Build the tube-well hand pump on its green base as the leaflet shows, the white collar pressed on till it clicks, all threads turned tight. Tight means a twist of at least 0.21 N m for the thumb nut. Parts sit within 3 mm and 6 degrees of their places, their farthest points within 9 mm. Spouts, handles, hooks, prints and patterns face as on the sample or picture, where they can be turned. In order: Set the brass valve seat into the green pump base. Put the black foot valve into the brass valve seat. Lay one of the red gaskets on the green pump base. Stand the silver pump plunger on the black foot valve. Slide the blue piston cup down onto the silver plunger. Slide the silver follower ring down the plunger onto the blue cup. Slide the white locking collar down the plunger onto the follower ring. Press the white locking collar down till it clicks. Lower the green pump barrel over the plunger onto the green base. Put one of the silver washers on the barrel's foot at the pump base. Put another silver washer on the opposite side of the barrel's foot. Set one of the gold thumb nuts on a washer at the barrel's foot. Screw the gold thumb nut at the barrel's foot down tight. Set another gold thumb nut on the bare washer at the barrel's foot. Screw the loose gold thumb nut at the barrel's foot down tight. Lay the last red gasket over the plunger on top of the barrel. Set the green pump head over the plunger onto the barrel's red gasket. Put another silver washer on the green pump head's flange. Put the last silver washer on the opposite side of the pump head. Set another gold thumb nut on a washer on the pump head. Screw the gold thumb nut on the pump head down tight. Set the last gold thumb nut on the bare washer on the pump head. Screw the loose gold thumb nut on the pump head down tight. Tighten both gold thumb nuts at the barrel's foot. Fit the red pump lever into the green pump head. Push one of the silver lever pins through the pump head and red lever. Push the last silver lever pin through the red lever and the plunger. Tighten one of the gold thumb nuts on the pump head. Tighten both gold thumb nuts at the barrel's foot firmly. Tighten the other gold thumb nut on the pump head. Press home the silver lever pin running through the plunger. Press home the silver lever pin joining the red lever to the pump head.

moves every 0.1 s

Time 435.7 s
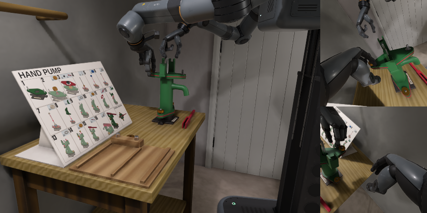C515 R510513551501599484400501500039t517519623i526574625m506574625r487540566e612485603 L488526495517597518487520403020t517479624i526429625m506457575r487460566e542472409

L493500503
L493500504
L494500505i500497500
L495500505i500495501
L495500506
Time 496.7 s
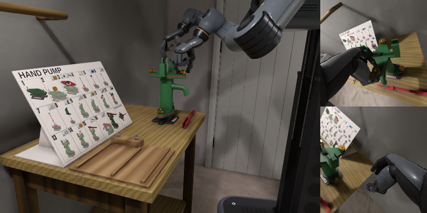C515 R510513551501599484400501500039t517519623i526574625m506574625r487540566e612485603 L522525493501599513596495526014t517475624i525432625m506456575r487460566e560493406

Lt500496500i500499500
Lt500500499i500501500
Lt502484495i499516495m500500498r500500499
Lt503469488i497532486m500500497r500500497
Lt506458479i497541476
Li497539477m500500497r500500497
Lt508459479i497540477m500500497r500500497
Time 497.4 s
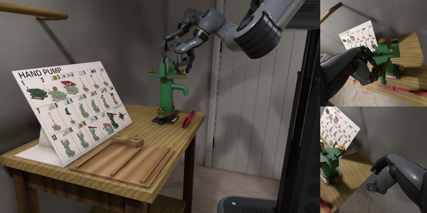C515 R510513551501599484400501500039t517519623i526574625m506574625r487540566e612485603 L522525494501599513596495527008t514470622i525435624m506456572r487460563e560493406

Lm500500497
Lm500500497r500500497
hold
Lt511460480m500500497r500499497
L500500498500504500500
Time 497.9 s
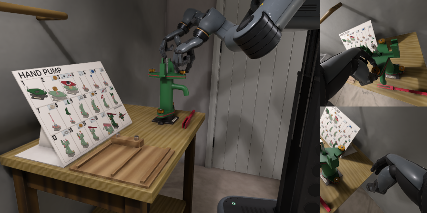C515 R510513551501599484400501500039t517519623i526574625m506574625r487540566e612485603 L522525494501599513596495527007t513469622i525435624m506456568r487460559e560493406

L500500498500511500500m500500497r500499498e498490487
L499500498500516500500
L499500498500518500500
L499500498500518500500t511460479m500499498r500499499
L499500498500518500500
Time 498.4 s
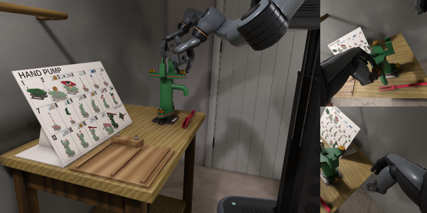C515 R510513551501599484400501500039t517519623i526574625m506574625r487540566e612485603 L522525493505599512600495498008t515470623i525435624m506456564r487458557e560487398

L499500498500519500500
L499500499500519500500
L499500499500518500500e499483485
L499499499500518500500
L498500499500518500500
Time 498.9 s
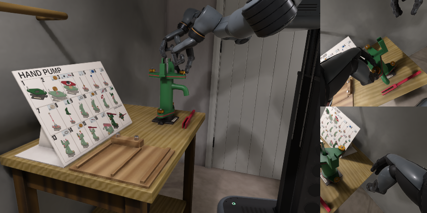C515 R510513551501599484400501500039t517519623i526574625m506574625r487540566e612485603 L521525493508599510594495466009t516470623i525435624m506455563r486458557e559480391

L499500500501519500500
L499499500501519500500
L499499500500518500500
L499500500500518500500
L499500501500518500500
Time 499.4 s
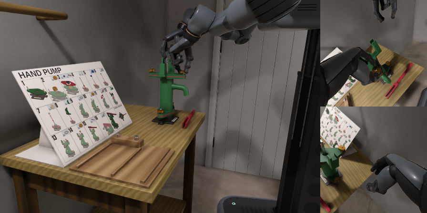C515 R510513551501599484400501500039t517519623i526574625m506574625r487540566e612485603 L521525493511599507578496438009t518470623i525434624m506455563r487458557e558473387

L499499501500514500500
L500499500501508500500
hold
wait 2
Lt504459479i497541476r500499500
hold
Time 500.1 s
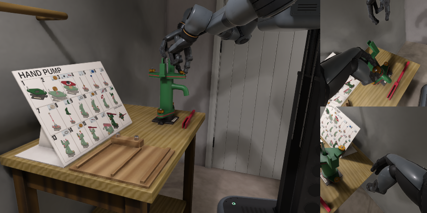C515 R510513551501599484400501500039t517519623i526574625m506574625r487540566e612485603 L521525493511599507572497431009t519471623i525434624m506455563r486458557e558470386

L501499501
hold
L501499501
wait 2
Lt502478492i498523491
Lt501500500i500501500
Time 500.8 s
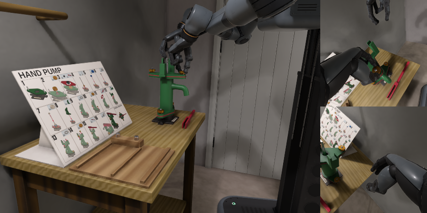C515 R510513551501599484400501500039t517519623i526574625m506574625r487540566e612485603 L521525493511599507572497431010t518471623i525434625m506455563r486457557e558470386

Lt500501500i500499500
Lt500501500i500498500
Lt500501500i500498500
Lt500501500i500498500
L500500500499500500500t500506500i501495500m500501504r500502504
Lt499505500m500500506r500502506
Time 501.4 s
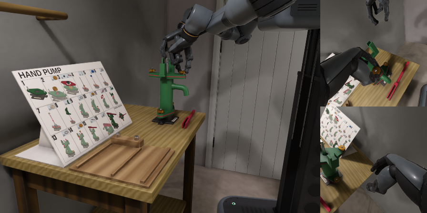C515 R510513551501599484400501500039t517519623i526574625m506574625r487540566e612485603 L521524494511599507571496430016t518475623i526430625m506455564r486457557e557470386

Li500498500m500499507r500502507
Lt499501500i500502500m500500506r500501505
Li500502500m500500505r500501504
Lm500501504
Lr500500502
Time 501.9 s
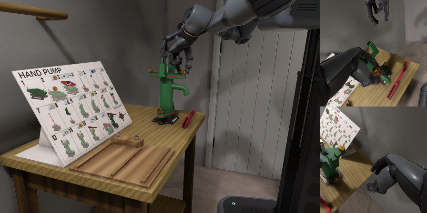C515 R510513551501599484400501500039t517519623i526574625m506574625r487540566e612485603 L521524494512599506571496430020t517479623i526429625m506456573r487460565e557470386

hold
Lm500500501
hold
L500500500500496500500
L501500500500490500500
L501500500500485500500
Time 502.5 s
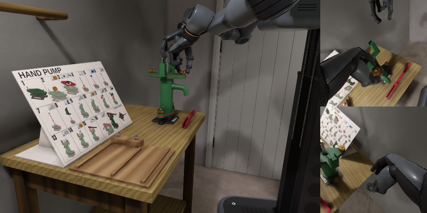C515 R510513551501599484400501500039t517519623i526574625m506574625r487540566e612485603 L521524494511599507576496435020t517479623i526429625m506456575r487460567e558472386

L501500499500483500500e502510504
L501500499500483500500
L501500500500482500500
L501500500500482500500
L501500500500482500500
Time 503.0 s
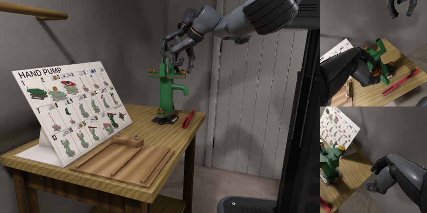C515 R510513551501599484400501500039t517519623i526574625m506574625r487540566e612485603 L521524493508599511594496466020t517479623i526429625m506456575r487460567e559479390

L501500500499483500500
L502500500499482500500
L501500500500482500500
L501500500500483500500
L501500500499483500500
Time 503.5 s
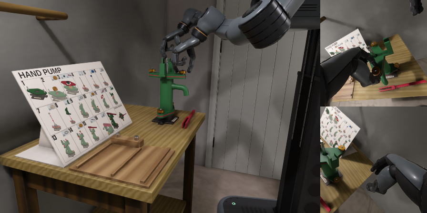C515 R510513551501599484400501500039t517519623i526574625m506574625r487540566e612485603 L522524493505599512600495498020t517479623i526429625m506456575r487460567e560486397

L502500500499482500500e498511516
L502500500500482500500
L501500500500484500500
L501500500499488500500
L500500499499494500500
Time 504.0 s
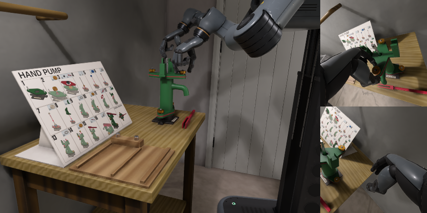C515 R510513551501599484400501500039t517519623i526574625m506574625r487540566e612485603 L522524493502599512597495526020t517479623i526429625m506456575r487460567e560492405

hold
hold
hold
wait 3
L499501500
hold
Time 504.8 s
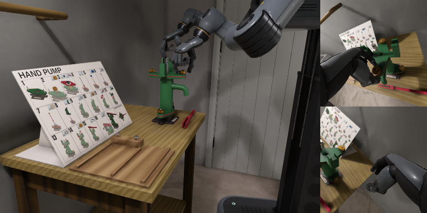C515 R510513551501599484400501500039t517519623i526574625m506574625r487540566e612485603 L522524493502599512596495526020t517479623i526429625m506456575r487460567e560492405

L500500500
hold
Lt500498500i500503500
Lt500495500i500505500
hold
Lt500496500i500505500
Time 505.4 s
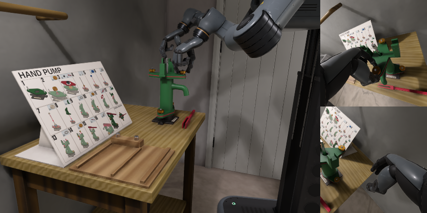C515 R510513551501599484400501500039t517519623i526574625m506574625r487540566e612485603 L522525493502599512596495526014t517474623i525433625m506456575r487460567e560492406

Lt500496500i500500499
Li500499500
Lt500494499i499508498
Lt502478493i498526491m500500497r500500498
Lt505464483i497539480r500500497
Lt506459479i497541476m500500497
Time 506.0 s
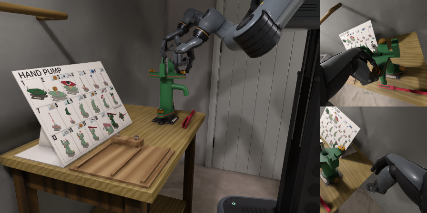C515 R510513551501599484400501500039t517519623i526574625m506574625r487540566e612485603 L522525493502599512596495526009t516471623i525436624m506456572r487460564e560492406

Lt507459479i497541476m500500497r500500497
Lm500500497r500500497
Lm500500497
Lm500500497r500500497
hold
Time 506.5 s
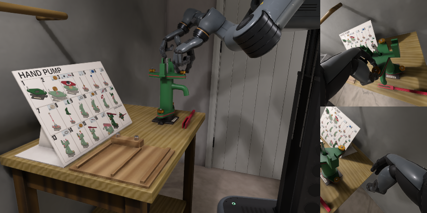C515 R510513551501599484400501500039t517519623i526574625m506574625r487540566e612485603 L522525493501599512596495526008t515470623i525435625m506456568r487460561e560492406

L500500499500501500500m500500497r500500497
L500500499501507500500
L499499499501514501500m500500497r500499498
L499499499500518501500
L499500500500518500500e498485482
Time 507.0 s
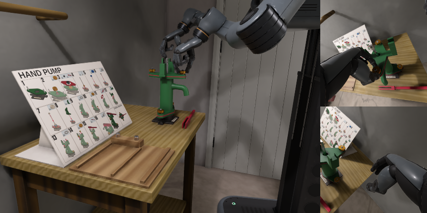C515 R510513551501599484400501500039t517519623i526574625m506574625r487540566e612485603 L522525493503599512600496508009t519471623i525435625m506456564r487459557e560489401

L499500500500519500500m500499499r500499499
L499499501500518500500
L500500501500497500500
L501500501
hold
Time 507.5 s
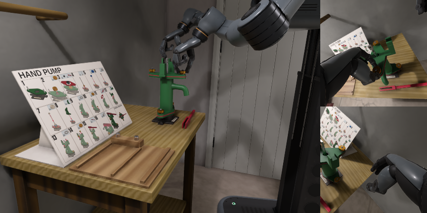C515 R510513551501599484400501500039t517519623i526574625m506574625r487540566e612485603 L522525493503599512600496502010t520471623i525435625m506455563r487458557e560487398

hold
hold
Lt500468486i497533484r500499500
Lt500488497i499512497r500499500
Lt500501500i500499500r500501500
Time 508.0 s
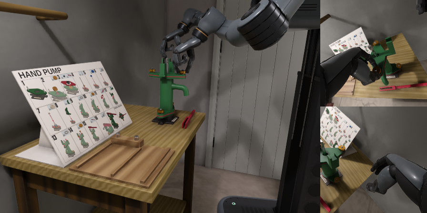C515 R510513551501599484400501500039t517519623i526574625m506574625r487540566e612485603 L522525493503599512600496502011t520472624i525434625m506455563r486457557e560487398

Lt500501500i500499500r500501500
Lt500501500i500498500
Lt500502500i500499500
Lt500506500i501495500m500500502r500500502
Lt498509500i501492500m500501505r500501505
Lt498506500i501494500m500502507r500502506
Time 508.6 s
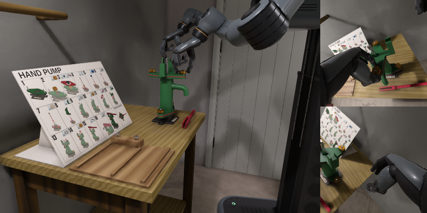C515 R510513551501599484400501500039t517519623i526574625m506574625r487540566e612485603 L522525493504599512600496501020t520478624i526428625m506455565r487458559e560487398

Lt497502500i500498500m500501508r500502506
Li500502500m500500506r500500505
Lr500500504
Lm500500502
hold
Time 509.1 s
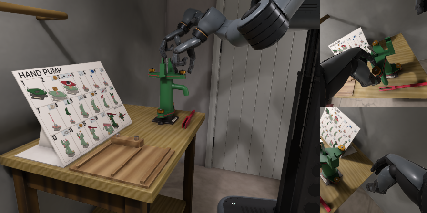C515 R510513551501599484400501500039t517519623i526574625m506574625r487540566e612485603 L522525493504599512600496501022t517480624i526427625m506456575r487460567e560487398

Lm500500501
hold
L500499500
L500494500
L500488500
L500485500
L500486500
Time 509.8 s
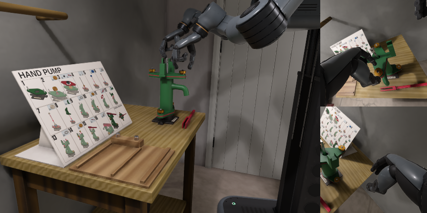C515 R510513551501599484400501500039t517519623i526574625m506574625r487540566e612485603 L522520493504599512600496501022t517480624i526427625m506456575r487460567e559486398

L500491500
hold
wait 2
Rt500499501i500502500m500499499
Rt500493502i501509502m500490495
Rt500481501i502520501m500478480
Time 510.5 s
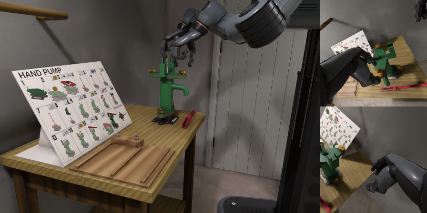C515 R510513551501599484400501500041t517517624i526577626m506572623r487540566e612485603 L522518493504599512600496501022t517480624i526427625m506456575r487460567e558486399

Rt500473499i503526499m500472462
Rt500475497i502522497m500480458
Rm500492472
hold
Rm500500496
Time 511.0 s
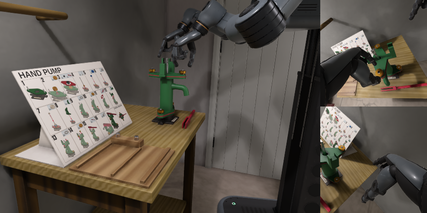C515 R510513551501599484400501500071t517487622i529605624m506544576r487540566e612485603 L522518493504599512600496501022t517480624i526427625m506456575r487460567e558486399

hold
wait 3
R501510493500496500500t500509502i500498501 L503497483t500499500i500501500e507491483
R501521487499492499500t500515502i499492501 L505495466e517484465
R501526483499490499500t500517501i499489501 L502498457501505499500e525475454
R501526482499489499500t500512500i499488500 L497503457502510499500
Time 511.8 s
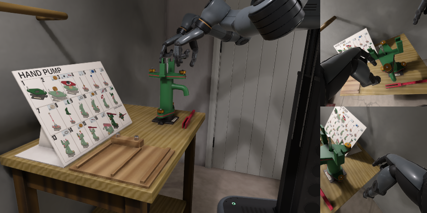C515 R510521547503599483400502490054t517501624i528597625m506544575r487540566e611486602 L523517482505599512600496498021t517480624i526428625m506456575r487460567e564480387

R501526483499489499500t500510500i499488500 L489509468503515499500
R501526484499490499500t500512500i499488500 L484514481503517498500
R501527485499490498500i499488500 L480517488503518498500
R500527485499489498500i499488500 L479517489503519498500
R500526484499490499500i499489500 L480518489503519498500
